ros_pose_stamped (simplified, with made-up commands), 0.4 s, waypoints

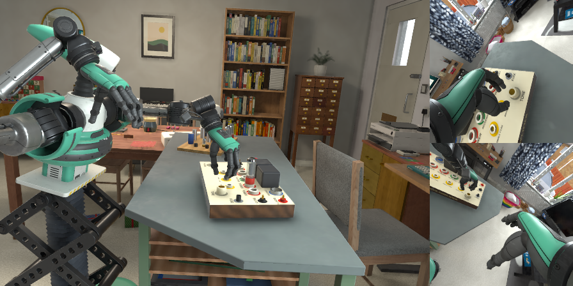R 341 -328 289, 1 0 -100, 100 0 1, 96, tips 15 -12 123, 21 106 124, 4 106 125, -13 107 122, -28 104 102. L 584 -115 109, -1 -1 -100, -87 49 1, 30, tips 15 -24 124, 24 -69 125, 6 -69 125, -10 -40 63, -22 -40 57. Base. Camera 684 -1038 433, -13 96 -24, 99 15 5
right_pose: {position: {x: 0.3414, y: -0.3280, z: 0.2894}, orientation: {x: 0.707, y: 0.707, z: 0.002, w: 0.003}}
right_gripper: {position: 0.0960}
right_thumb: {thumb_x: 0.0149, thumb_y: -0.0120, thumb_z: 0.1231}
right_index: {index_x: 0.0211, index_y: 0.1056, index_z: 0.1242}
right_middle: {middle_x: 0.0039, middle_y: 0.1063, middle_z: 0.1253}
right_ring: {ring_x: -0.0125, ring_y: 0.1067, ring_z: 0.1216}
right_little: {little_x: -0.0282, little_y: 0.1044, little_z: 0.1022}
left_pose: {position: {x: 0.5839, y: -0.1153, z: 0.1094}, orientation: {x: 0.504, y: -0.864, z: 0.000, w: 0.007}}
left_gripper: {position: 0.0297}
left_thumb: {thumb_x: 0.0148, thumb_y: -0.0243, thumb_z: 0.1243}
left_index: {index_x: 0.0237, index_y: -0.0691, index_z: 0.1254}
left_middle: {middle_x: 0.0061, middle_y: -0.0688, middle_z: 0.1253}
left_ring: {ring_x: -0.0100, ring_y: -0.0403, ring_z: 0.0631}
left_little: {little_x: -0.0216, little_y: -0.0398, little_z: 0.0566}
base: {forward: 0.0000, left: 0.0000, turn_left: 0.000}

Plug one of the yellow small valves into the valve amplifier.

right_pose: {position: {x: 0.3413, y: -0.3275, z: 0.2893}, orientation: {x: 0.707, y: 0.707, z: 0.002, w: 0.003}}
left_pose: {position: {x: 0.5576, y: 0.0241, z: 0.1328}, orientation: {x: 0.565, y: -0.825, z: -0.001, w: 0.007}}
left_gripper: {position: 0.0254}
left_thumb: {thumb_x: 0.0152, thumb_y: -0.0266, thumb_z: 0.1247}
left_index: {index_x: 0.0235, index_y: -0.0677, index_z: 0.1259}
left_middle: {middle_x: 0.0061, middle_y: -0.0675, middle_z: 0.1255}
left_ring: {ring_x: -0.0101, ring_y: -0.0406, ring_z: 0.0660}
left_little: {little_x: -0.0211, little_y: -0.0389, little_z: 0.0592}
